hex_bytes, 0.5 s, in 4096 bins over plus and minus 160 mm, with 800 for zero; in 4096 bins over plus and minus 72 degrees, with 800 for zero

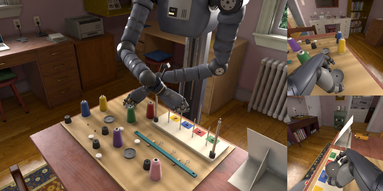R 174 578 842, 41 83 38, 68 0 -73, 36, tips 17 11 124, 15 79 125, 7 45 62, -10 43 56, -22 42 51. L -81 693 1075, -38 83 41, 74 0 68, 49, tips 15 -3 124, 15 -90 125, 6 -44 74, -10 -40 66, -21 -39 60. Base. Camera 746, 0 52 85, 100 1 0

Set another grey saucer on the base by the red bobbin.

7C880E85B7FB7FD7FDC7D80080080080080080080080080080080080080080080076A8008E48008008008227FF7F180180180F801800800800800800800800800800800800800
